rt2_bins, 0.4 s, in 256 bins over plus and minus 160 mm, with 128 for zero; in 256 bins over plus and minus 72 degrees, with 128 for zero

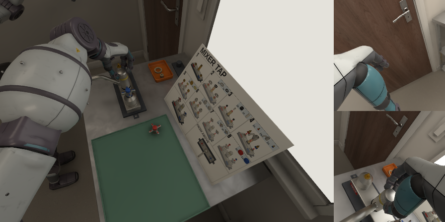R 723 -99 142, 0 0 -100, 88 47 0, 30, tips 17 33 153, 34 83 155, 8 84 155. L 705 475 204, 0 0 -100, -100 0 0, 119, tips 22 14 152, 30 -130 154, 6 -130 154. Base. Camera 691 -611 618, 23 47 -85, 91 -41 2

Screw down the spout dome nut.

0 128 129 127 129 129 123 222 129 128 128 128 128 128 128 128 128 128 128 128 128 128 128 0 128 128 128 128 128 128 128 128 128 128 128 128
